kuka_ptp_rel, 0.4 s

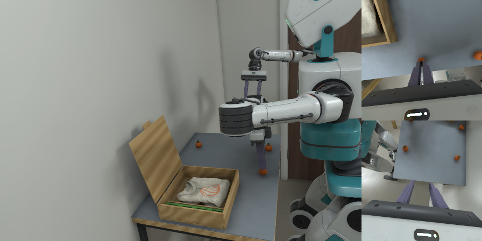R joints 96 82 -82 116 -65 84 -56, 382 -284 172, 7 43 -90, 100 1 8, 50. L joints 98 43 -105 138 -89 79 96, 269 144 46, -7 0 -100, 5 -100 0, 8. Torso joints 307. Base. Camera 125 1075 609, 43 -84 -34, -90 -40 -14

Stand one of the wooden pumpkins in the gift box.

L: PTP_REL {A1 1.19, A2 0.41, A3 1.29, A4 0.19, A5 2.12, A6 0.89, A7 -0.39}
L: GRIP(5.9)
